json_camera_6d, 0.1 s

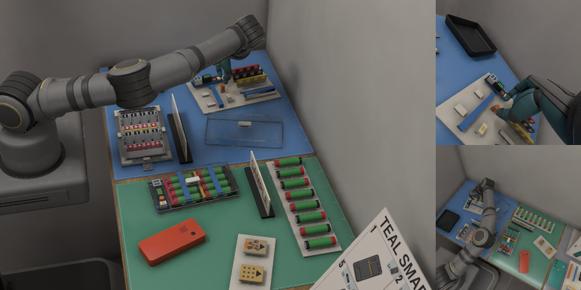R 13 -174 1703, -1 75 66, -41 -60 69, 10, tips 13 23 104, 13 55 105, 5 37 62. Base. Camera 1043, 1 -75 -66
{"arm": {"position": [0.013, -0.174, 1.703], "rotation": [-0.913, 0.264, -0.311, -0.408, -0.603, 0.686], "gripper": 0.010, "thumb": [0.013, 0.023, 0.104], "index": [0.013, 0.055, 0.105], "middle": [0.005, 0.037, 0.062]}, "base": [0.000, 0.000, 0.000]}

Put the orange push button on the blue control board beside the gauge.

{"arm": {"position": [0.013, -0.172, 1.705], "rotation": [-0.914, 0.264, -0.310, -0.407, -0.603, 0.686], "gripper": 0.010, "thumb": [0.013, 0.022, 0.105], "index": [0.013, 0.055, 0.106], "middle": [0.005, 0.036, 0.062]}, "base": [0.000, 0.000, 0.000]}
